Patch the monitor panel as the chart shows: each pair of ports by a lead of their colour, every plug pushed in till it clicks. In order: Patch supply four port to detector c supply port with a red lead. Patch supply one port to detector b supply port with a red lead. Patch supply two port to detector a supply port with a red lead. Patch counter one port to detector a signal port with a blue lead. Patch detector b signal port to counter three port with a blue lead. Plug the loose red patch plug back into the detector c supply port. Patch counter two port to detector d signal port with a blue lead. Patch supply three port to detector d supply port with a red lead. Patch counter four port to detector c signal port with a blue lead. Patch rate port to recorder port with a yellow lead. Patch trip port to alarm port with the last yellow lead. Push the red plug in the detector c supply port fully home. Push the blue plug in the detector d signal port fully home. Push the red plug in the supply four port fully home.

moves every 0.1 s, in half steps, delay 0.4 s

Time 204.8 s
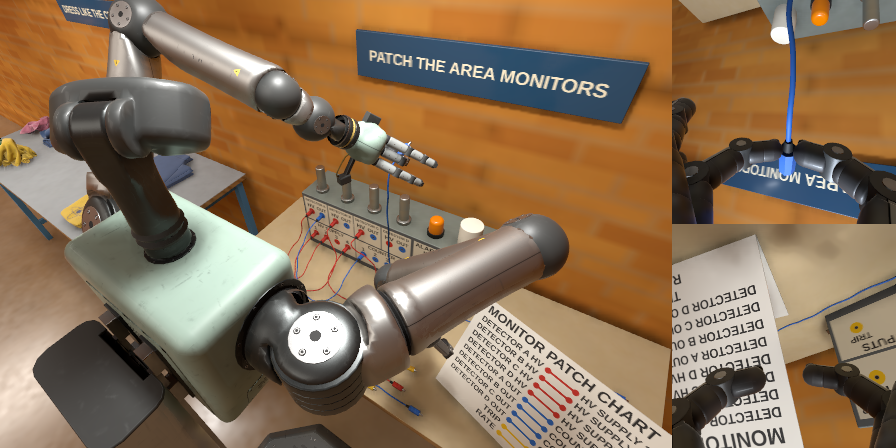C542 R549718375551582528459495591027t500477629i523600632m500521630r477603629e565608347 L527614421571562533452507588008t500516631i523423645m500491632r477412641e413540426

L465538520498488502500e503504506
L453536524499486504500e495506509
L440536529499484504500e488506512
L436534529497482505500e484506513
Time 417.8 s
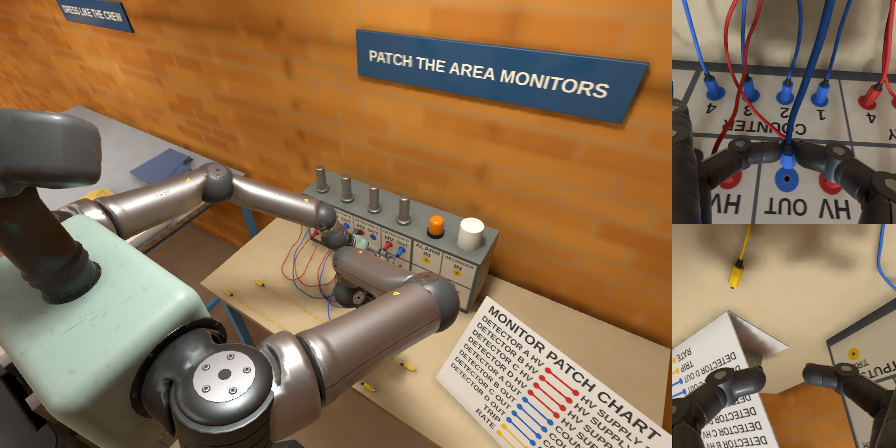C542 R527731391557582509492495600026t500477629i523601631m500521631r477600632e529633341 L505728459535582546420500560009t500517630i523417644m500491631r477423646e416627429

R498498498
hold
L498496502498502500500
L504490511496508503500
L507486519496510503500
L510488523496508503500
L510492521496506501500t500488493i500496497m500517490r500500499
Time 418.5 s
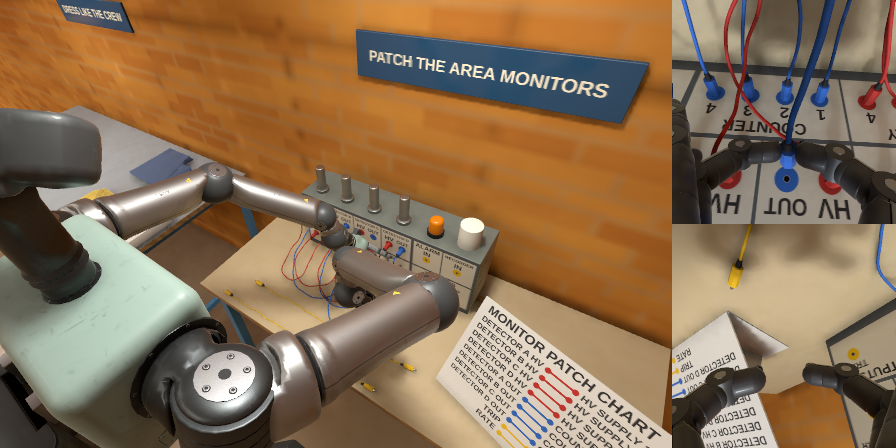C542 R527731391557582509492495600026t500477629i523601631m500521631r477600632e529633341 L505728459535582546420500560009t500517630i523415643m500491631r477423646e416627429

L509494519t500486492m500519488
L506496513t500485490m500521485
L501498506t500483489m500524483r500499500
Lt500482488m500526481
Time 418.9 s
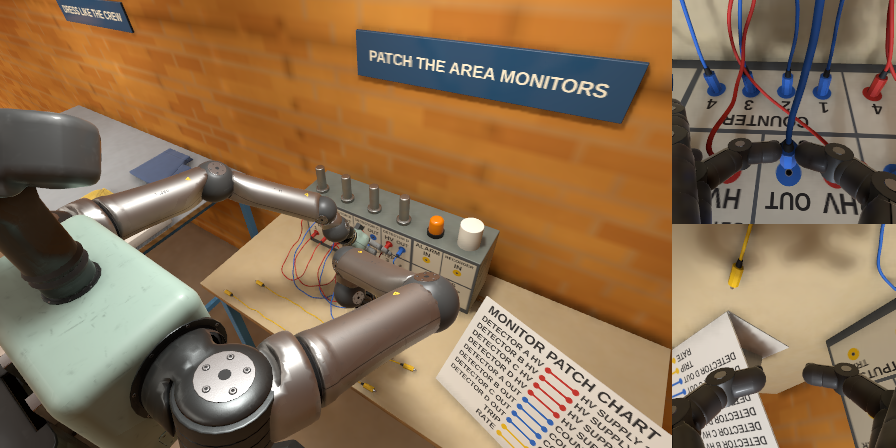C542 R527731391557582509492495600026t500477629i523601631m500521631r477600632e529633341 L507727462535584542424500565009t500517630i523415643m500491631r477423646e417626429

L496500501t500481487m500527479
hold
L498500502
L499500506
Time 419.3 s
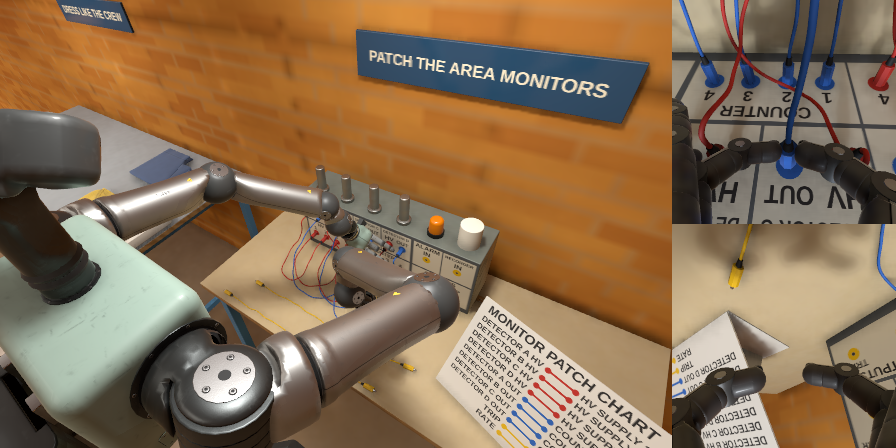C542 R527731391557582509492495600026t500477629i523601631m500521631r477600632e529633341 L509726465536584541425500566009t500517630i523416643m500491631r477423645e418626428

L501502508
L504500510
L506500511
L506498513
L506498511
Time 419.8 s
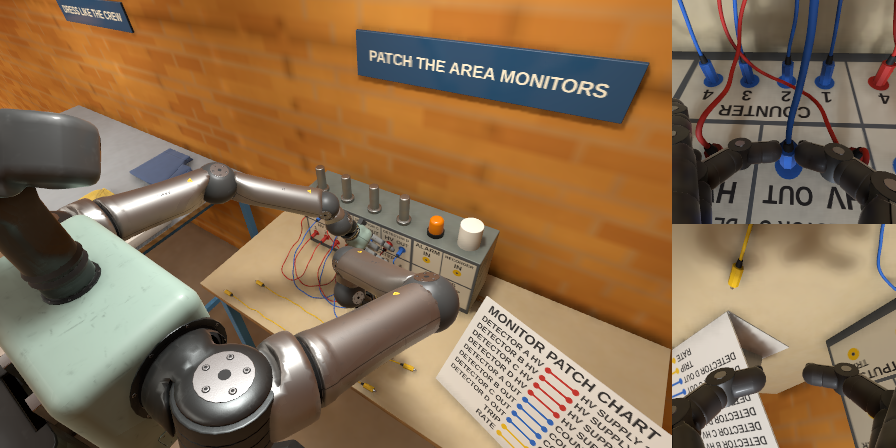C542 R527731391557582509492495600026t500477629i523601631m500521631r477600632e529633341 L509726466536584541425500566008t500517630i523416643m500491631r477422645e418626428

hold
hold
L501498506i500497498
L496500501t500485490m500521485r500495497
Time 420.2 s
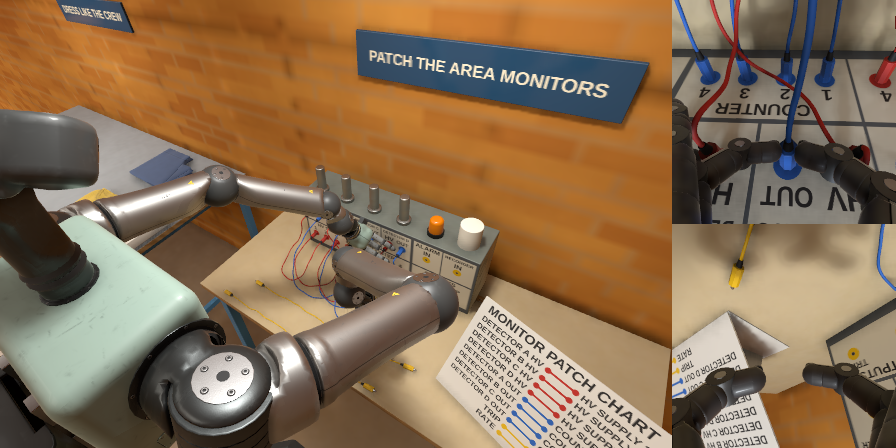C542 R527731391557582509492495600026t500477629i523601631m500521631r477600632e529633341 L510726467535584540425500566008t500517630i523416643m500491631r477422645e420627427

Lt500494496i500490494m500506495r500486492
L496500499t500502499i500485489m500493499r500482489
L495498495500498500500t500503500i500485489m500491500r500482488
L494498491500496500500t500504500m500491500r500486490e509498494
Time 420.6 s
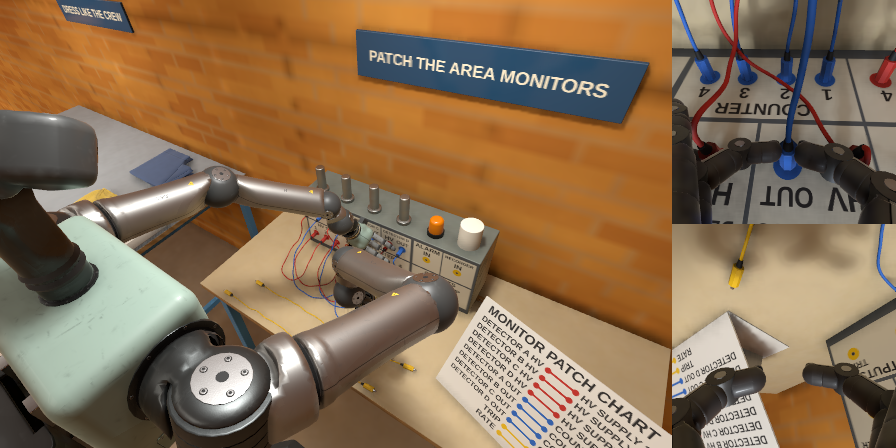C542 R527731391557582509492495600026t500477629i523601631m500521631r477600632e528633341 L510727467536584541425500566008t500517630i523416643m500491631r477422645e420628426

L496500487500496500500t500504500
L496500487500496500500t500504500m500498500r500491493
L497498492
Lt500503500i500496497m500501500
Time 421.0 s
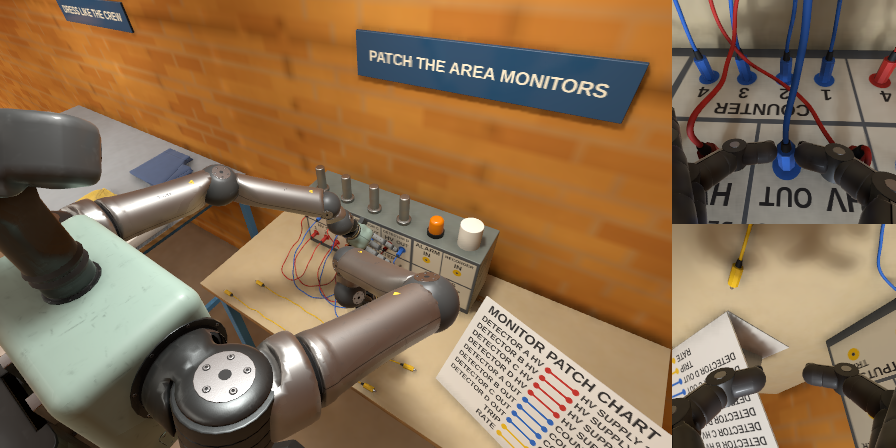C542 R527731391557582509492495600026t500477629i523601631m500521631r477600632e529633341 L510727467535584541424500565014t500517629i523408638m500486630r477407637e419627427

Lt500502501
Li500496497r500501500
Lt500499501i500496496m500501500
Lt500495500m500504500
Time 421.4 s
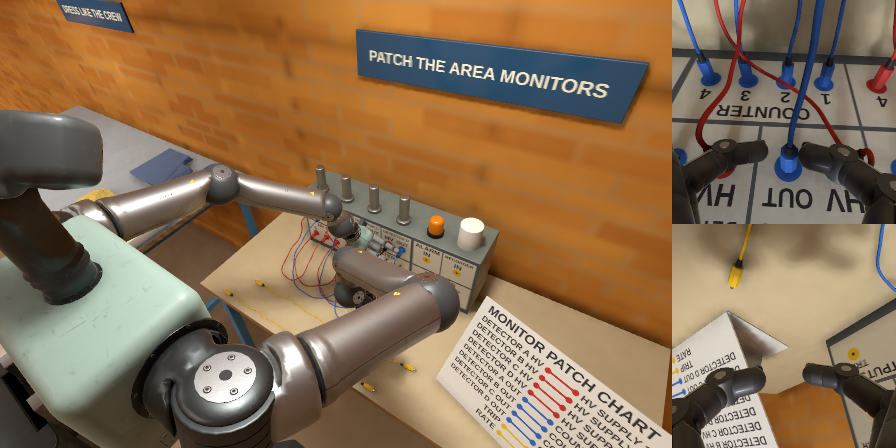C542 R527731391557582509492495600026t500477629i523601631m500521631r477600632e529633341 L509727465534584542422500563022t500520628i523403634m500481630r477397629e420627427

Lt500495500
Lt500496500i500497497m500504500
Lt500502500m500504500
L497498496m500504500
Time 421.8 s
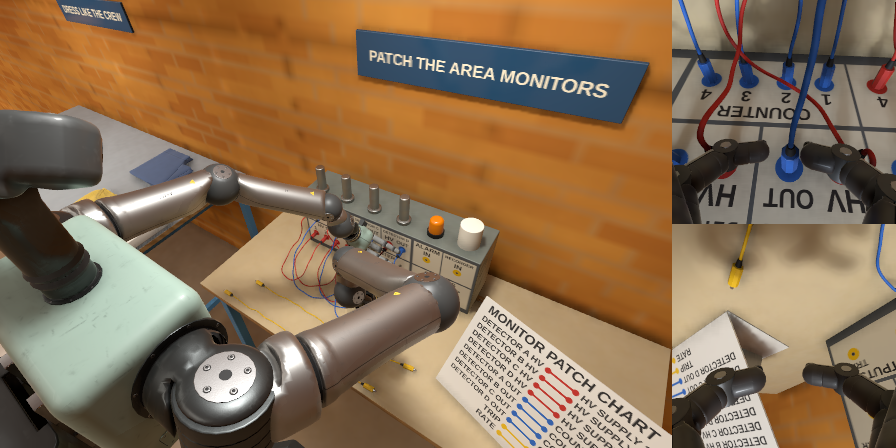C542 R527731391557582509492495600026t500477629i523601631m500521631r477600632e529633341 L509727465534584542422500563022t500521629i523400631m500482630r477398629e420627427

Lm500504500
Lm500504500
Lm500504500
Lm500504500
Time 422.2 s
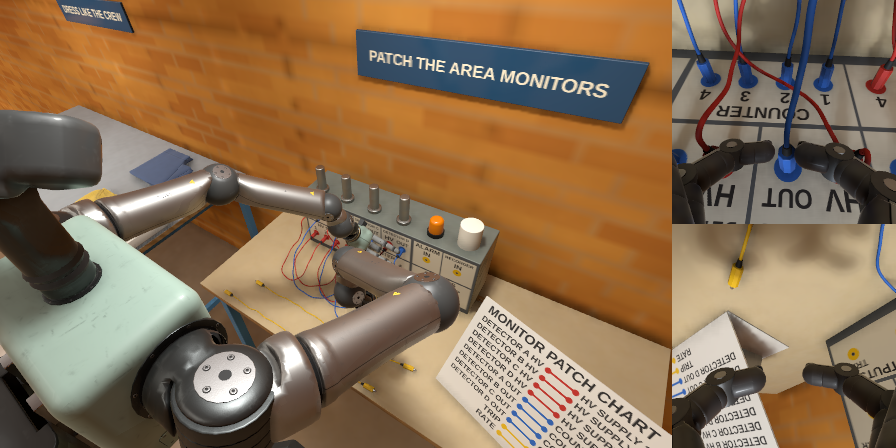C542 R527731391557582509492495600026t500477629i523601631m500521631r477600632e529633341 L509727465534584542422500563013t500517629i523401632m500486630r477398629e420627427

Lm500504500
Lm500505500
Lt500497500i500497497m500502499r500500501
Lt500494498i500499499m500505497r500502502
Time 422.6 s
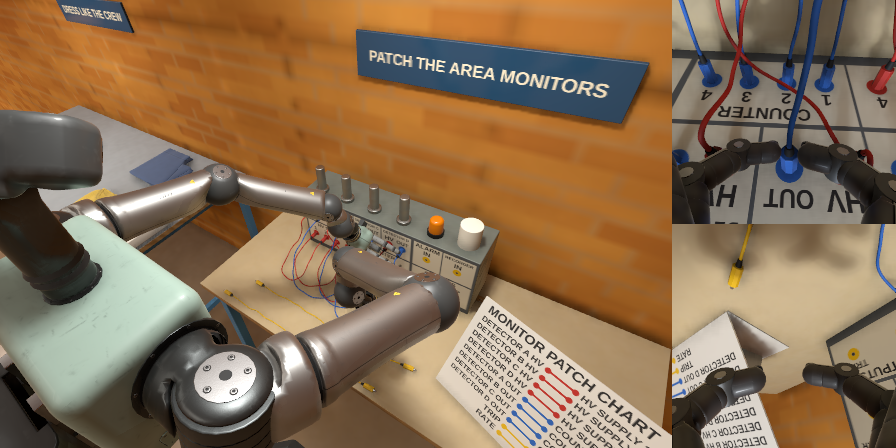C542 R527731391557582509492495600026t500477629i523601631m500521631r477600632e529633341 L509727465534584542422500563011t500519629i523401632m500491630r477398629e420627427

Lt500494498i500502502m500504497r500505504
Lt500495499i500502502m500504498r500506505
Lt500495498i500502502m500504498r500506505
Li500503502r500506505
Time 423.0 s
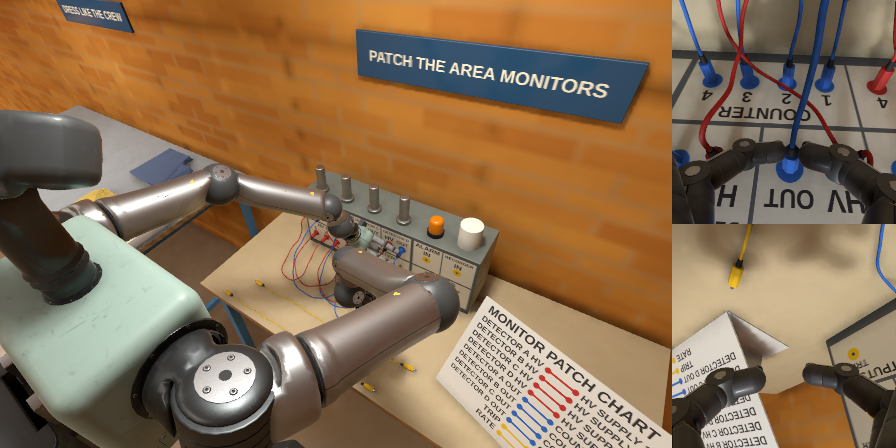C542 R527731391557582509492495600026t500477629i523601631m500521631r477600632e529633341 L509727465534584542422500563008t500520629i523401633m500494631r477397628e420627427

Lt500494498i500504503m500506497r500506505
Lt500494497i500505503m500507496r500507505
Lt500493497i500506504m500508496
Lm500509495r500507505
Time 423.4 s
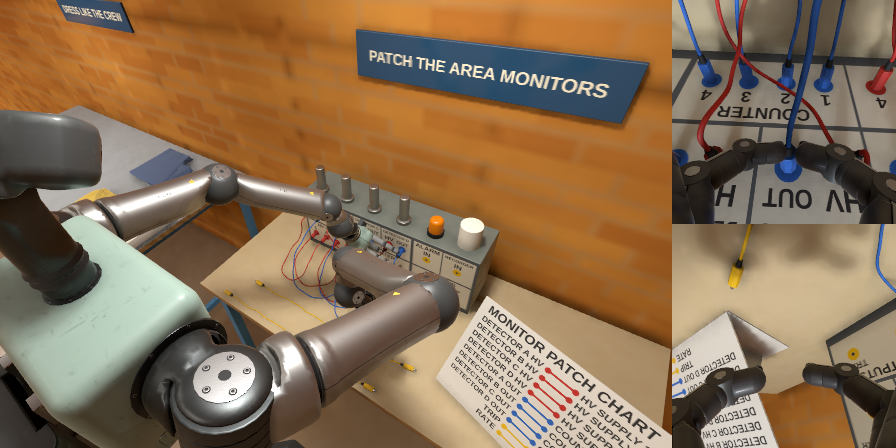C542 R527731391557582509492495600026t500477629i523601631m500521631r477600632e529633341 L509727465534584542422500563006t500517629i523404635m500494630r477402632e420626427

Li500506504
Lt500491495i500504502m500512493r500507504
Lt500485492i500501500m500520486r500506504
Lt500480487m500527477r500507504
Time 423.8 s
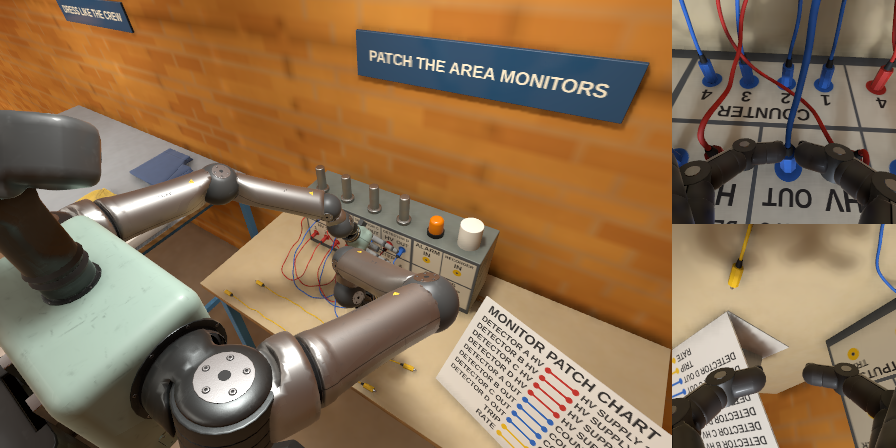C542 R527731391557582509492495600026t500477629i523601631m500521631r477600632e529633341 L509727465534584542422500563006t500517629i523410639m500494631r477405636e419626427

L500500500t500479486i500503501m500528476r500507504
L500498500500500500500i500505503
L502496502t500479485i500506503r500506503
L505492505t500478485i500505502m500529475r500505502
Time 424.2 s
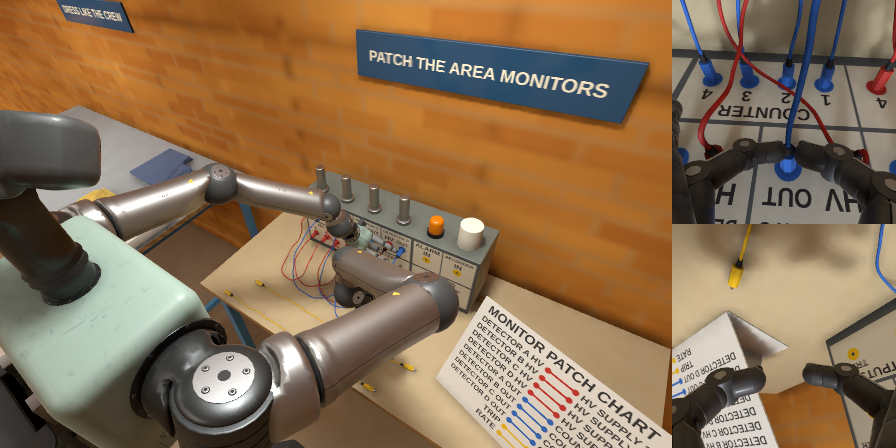C542 R527731391557582509492495600026t500477629i523601631m500521631r477600632e529633341 L509727465534584542422501563005t500517630i523415642m500494631r477411639e419626427

L508492509
L510492512
L513492516
L513494516
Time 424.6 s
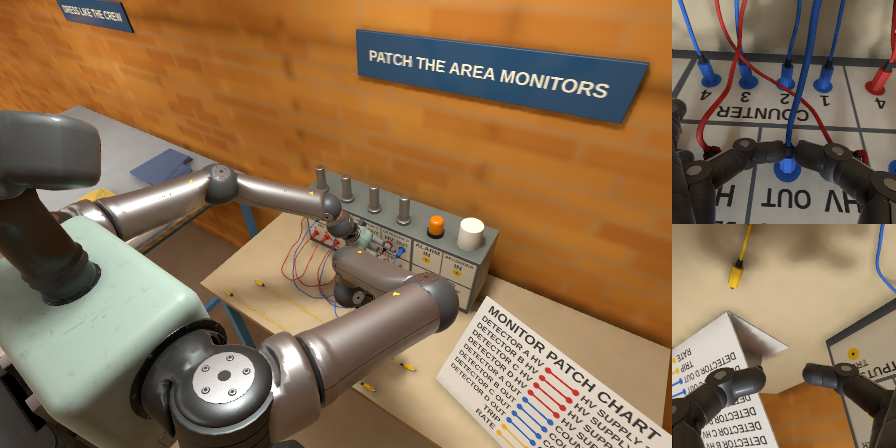C542 R527731391557582509492495600026t500477629i523601631m500521631r477600632e529633341 L509727465534584542422500562005t500516630i523419644m500494631r477418643e420627427

L513494516
L513494518
L512494520t500476482m500527479r500501501
hold
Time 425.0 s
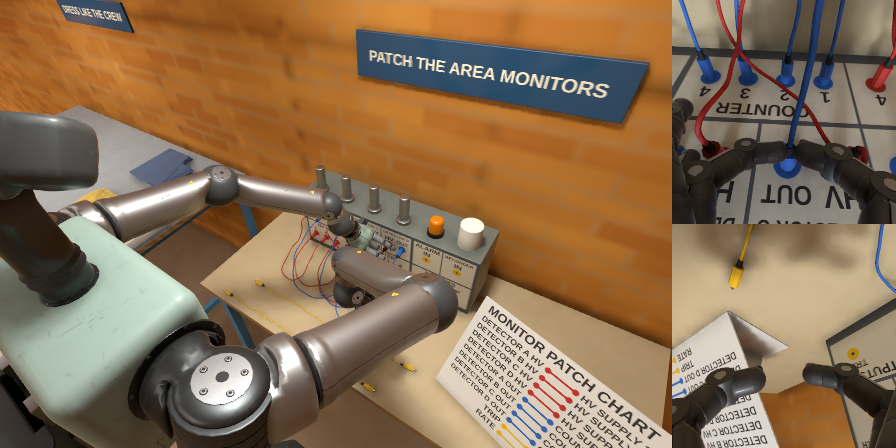C542 R527731391557582509492495600026t500477629i523601631m500521631r477600632e529633341 L510726466534584542422500562004t500517631i523422645m500495630r477422645e421627426

hold
L503496508t500478484i500498499m500524482r500498499
L496498499t500487491i500490495m500510493r500488494
L493500497t500498496i500482490m500492500r500482489
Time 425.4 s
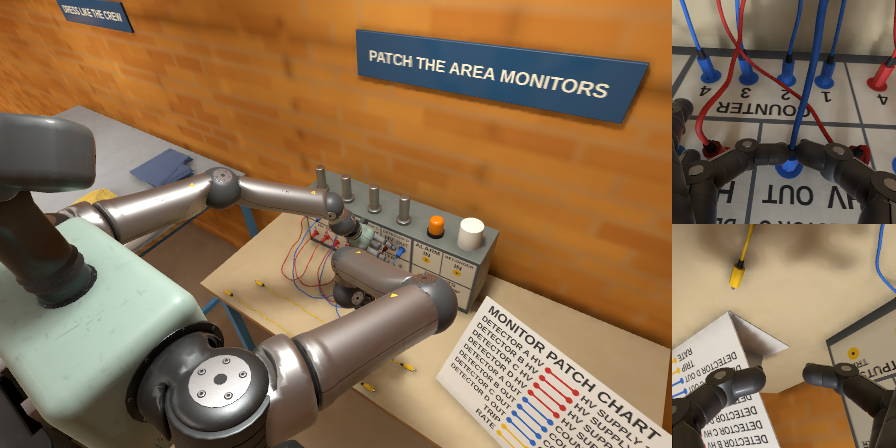C542 R527730391557582509492494600026t500477629i523601631m500521631r477600632e529633341 L510726466533585542422500562004t500518632i523422645m500496629r477422645e422628425

L495498495t500503498i500483489m500485502r500484490
L495496493t500504499i500487491m500484503r500488491
L494496489t500505499i500490492m500486502r500494496
Li500494495m500495501r500492493
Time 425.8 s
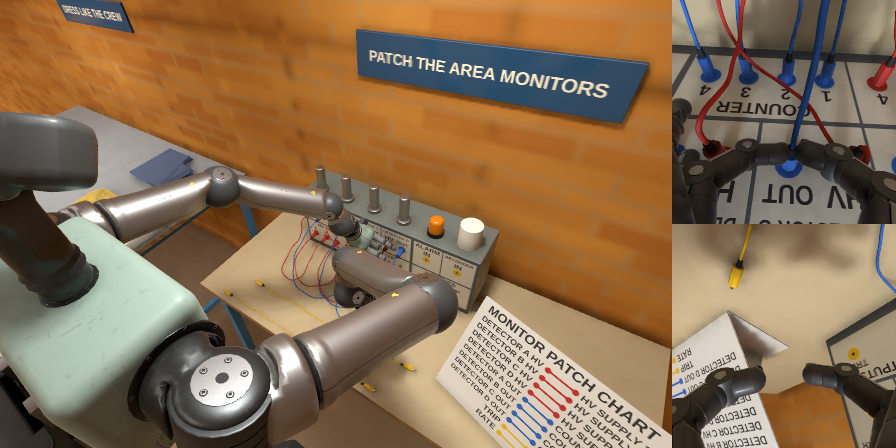C542 R527731392557582509493495600026t500477629i523601631m500521631r477600632e529633341 L510726466534584542422500562004t500518632i523419643m500496629r477419644e421627426

Lm500501500r500495496
Lt500502499i500499499m500502500
Lr500497497
Lt500501500r500499499
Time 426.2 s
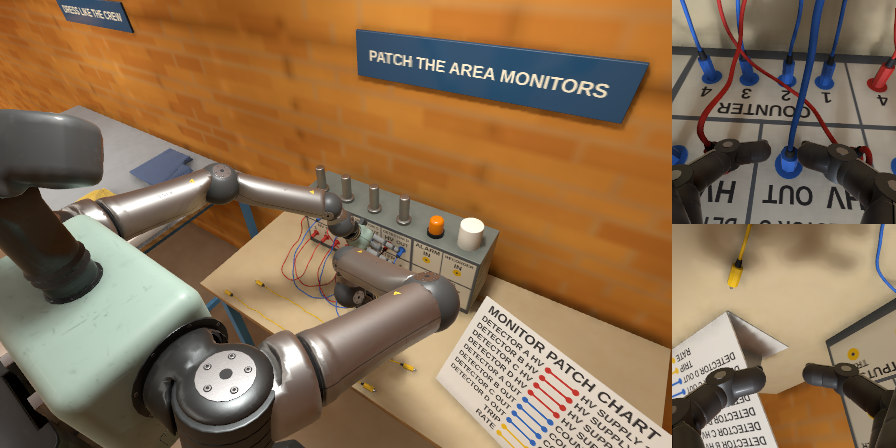C542 R527731391557582509492495600026t500477629i523601631m500521631r477600632e529633341 L509726465534584542422500563021t500520629i523401632m500481631r477402633e420626427

Lt500501501r500499499
Lt500500501r500498498
L493498497t500500501
Lt500500501
Lt500500501
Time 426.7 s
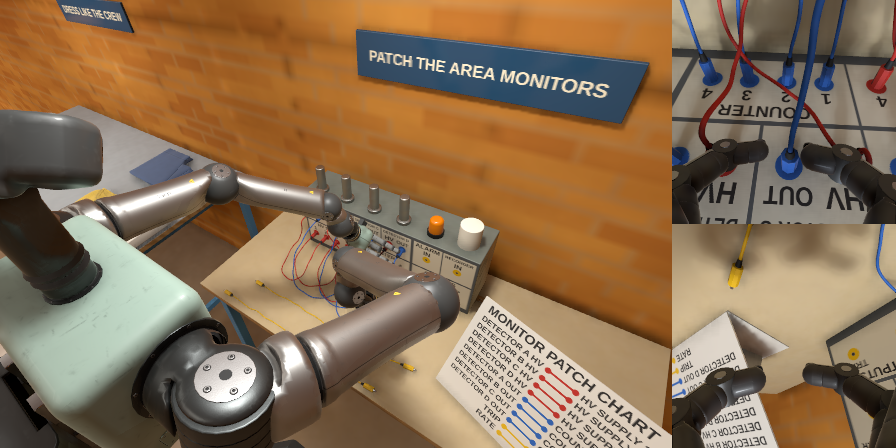C542 R527731391557582509492495600026t500477629i523601631m500521631r477600632e529633341 L509726465534584542422500563023t500521628i523397629m500481631r477399631e419626427

hold
Lt500499501
R498500498 L493490493t500503501m500498500
R497502494e497496505 L487476484
R499504492502502500500e497490507 L477462472
R498506490502504500500e499490506 L468452457t500501500
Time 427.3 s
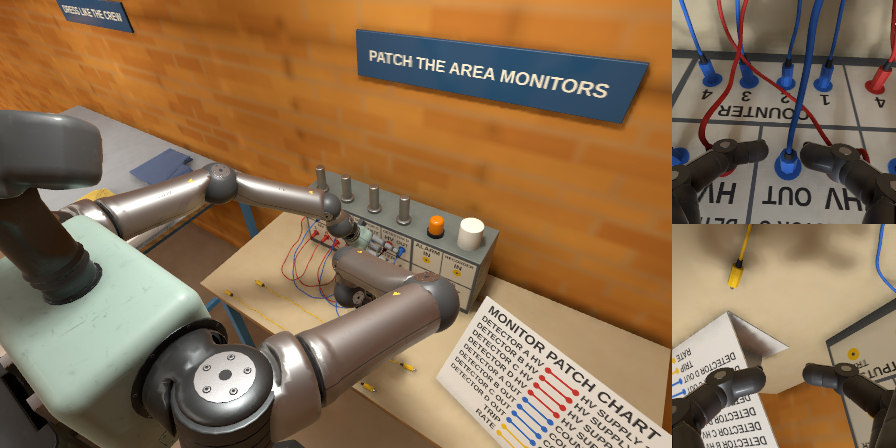C542 R527731391557582509492495600026t500477629i523601631m500521631r477600632e529633341 L509726465534584542422500563022t500521629i523397629m500481631r477399631e419626428

R498510488502504500500e499496504 L457452449500498500500
R499514484502504500500e499496504 L448452446500496500500
R501518482502506500500e497496505 L432468457500488500500e468476524
R501520480502506502500e498500502 L410496475500476500500
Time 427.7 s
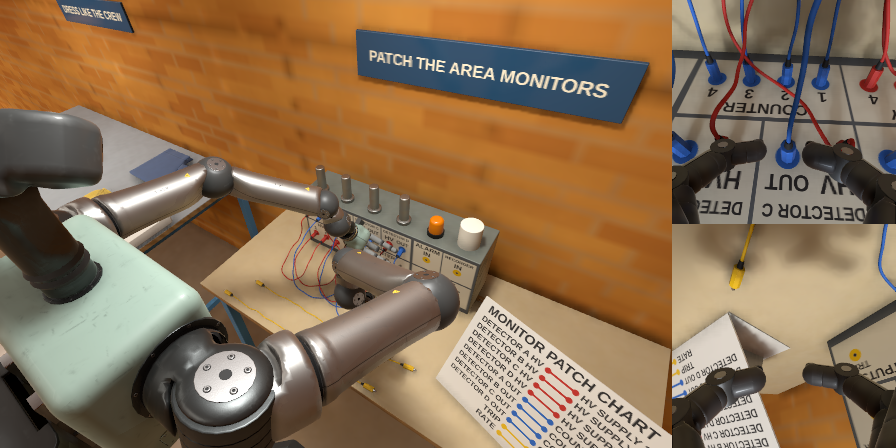C542 R527732391557582509493494600026t500477629i523601631m500521631r477600632e528632342 L507722461534584542422500563026t500523630i523397629m500479631r477399631e416622431

R501524480504506501500e499508496 L393522494500466500500
R502526477504508499500 L388540507500460500500
R502528477504510499500 L389544513500460500500
R502530479504510499500 L389546513502460500500
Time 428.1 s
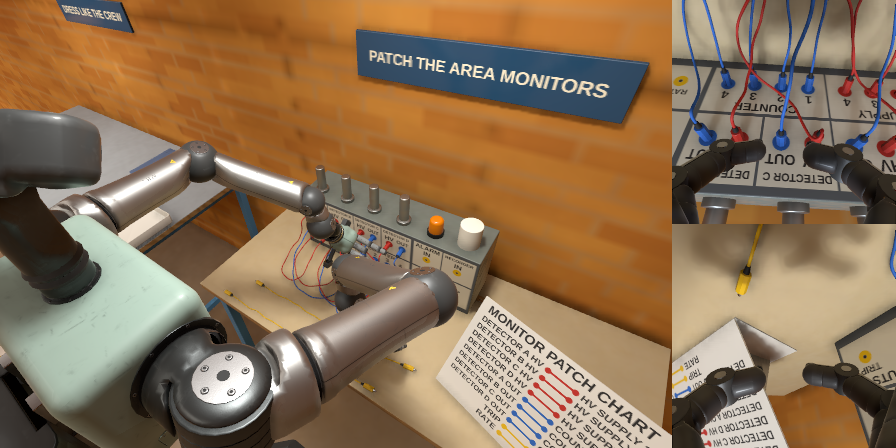C542 R528735388557582508497493600026t500477629i523601631m500521631r477600632e528631343 L495713451533584544420501559027t500523629i523397629m500479631r477399631e407615437

R501528484502508500500 L389544513502460500500e465534506
R502528486502508500500 L389546513502460500500e463532507
R503526491502510500500 L389544513502460500500e462532505
R503526493502510500500 L391544513502460500500e462532503
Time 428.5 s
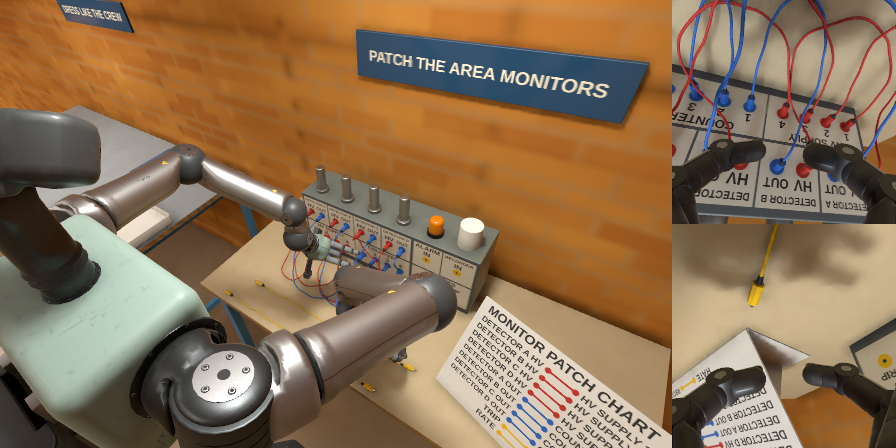C542 R528741383557582507503490599026t500477629i523601631m500521631r477600632e528634342 L472720452521584551407501535027t500523629i523397629m500479631r477399631e398621441

R501524496502508500500e493524493 L391544513502460500500e460532501
R502522498502508500500 L391544513502460500500e457532499
R502520498500508500500 L393546513502460500500e457530499
R500518500500506502500 L395550514502460500500e461530497
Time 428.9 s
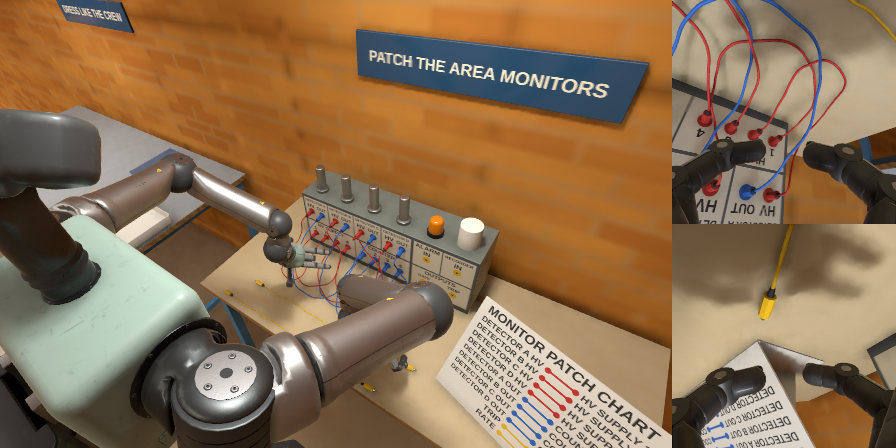C542 R529748381558581504510489599026t500477629i523601631m500521631r477600632e527639341 L447730456505583556400502506027t500523629i523397629m500479631r477399631e388628443

R502516502500506502500 L413554515502462500500
R504514501500506500500 L446562516502464500500
R502512500500504500500 L476558512500472500500
R500510498 L493548507500480500500
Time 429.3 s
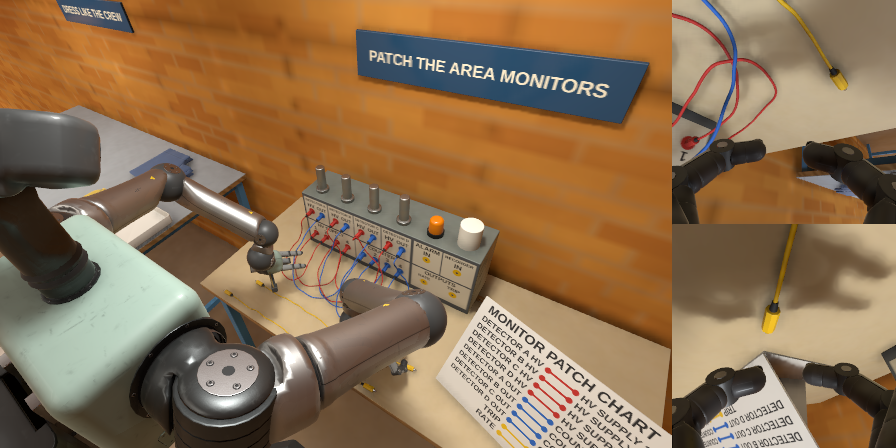C542 R530753380558581500516488598026t500477629i523601631m500521631r477600632e524643341 L424740459489582556403503476027t500523629i523397629m500479631r477399631e379634443

R500504498502502500500 L503528504500488500500
R500500498 L502512500500494500500
hold
hold
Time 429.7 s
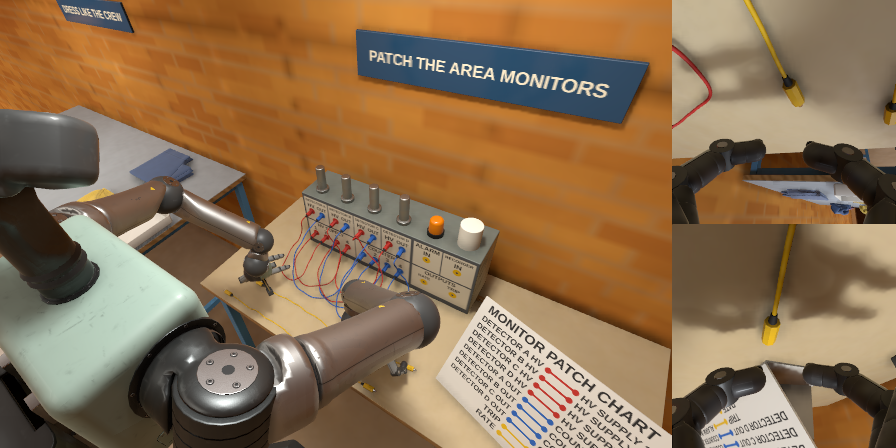C542 R530756381558581498520488597026t500477629i523601631m500521631r477600632e523646341 L410753462475582551413503452027t500523629i523397629m500479631r477399631e376642440

hold
hold
hold
R502498498 L504498497
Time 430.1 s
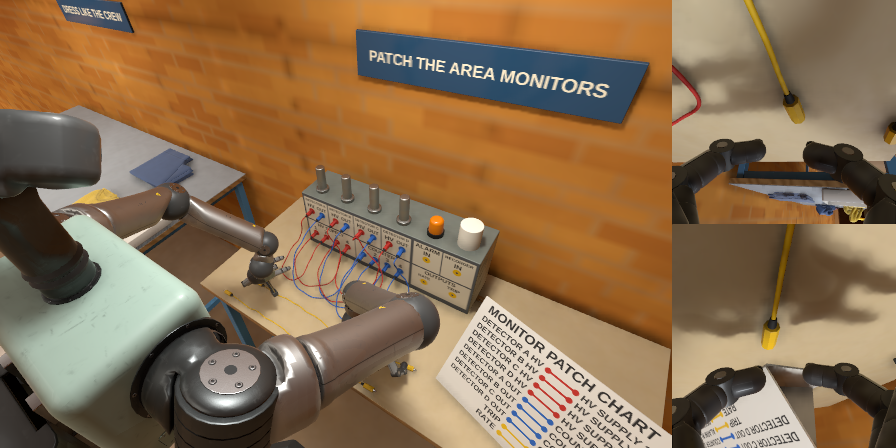C542 R530757381558581498521487597026t500477629i523601631m500521631r477600632e522646341 L410757463471582550416503446027t500523629i523397629m500479631r477399631e379646438

hold
L502498498
hold
hold
R497512496 L498506498503494495500
